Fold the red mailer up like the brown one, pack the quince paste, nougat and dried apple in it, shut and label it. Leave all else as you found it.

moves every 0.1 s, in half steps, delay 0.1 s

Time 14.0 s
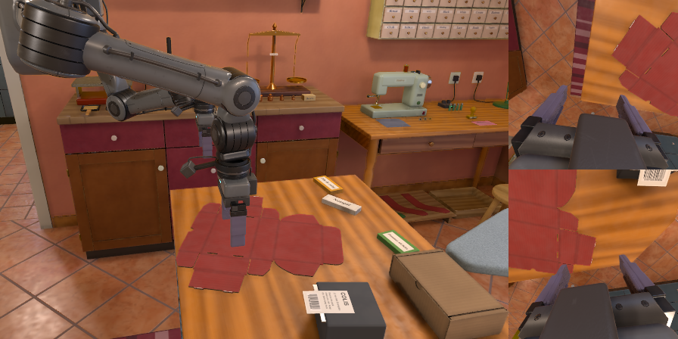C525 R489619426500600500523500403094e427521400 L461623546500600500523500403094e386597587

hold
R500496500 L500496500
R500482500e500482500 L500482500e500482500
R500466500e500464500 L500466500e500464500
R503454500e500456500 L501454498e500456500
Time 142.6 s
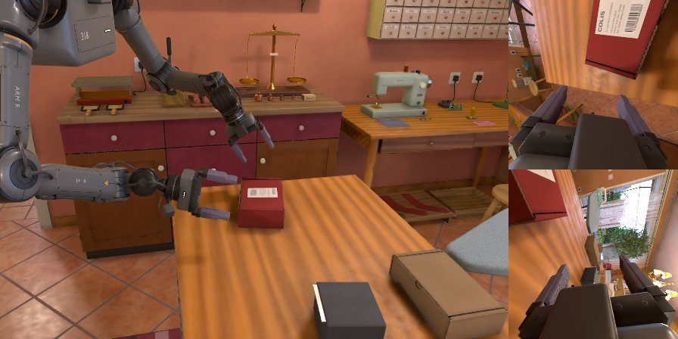C525 R487622466598518497518402499094e388581409 L504627551553585498415553502094e415578616

hold
hold
hold
hold
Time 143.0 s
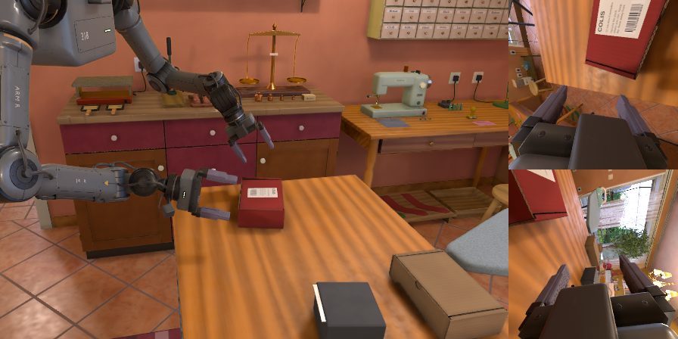C525 R487622466598518497518402499094e388581409 L504627551553585498415553502094e415578616

hold
hold
hold
hold
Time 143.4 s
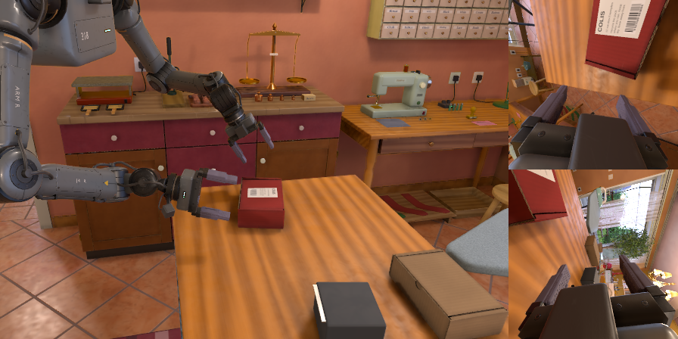C525 R487622467598518497518402499094e388581409 L504627551553585498415553502094e415578616

done
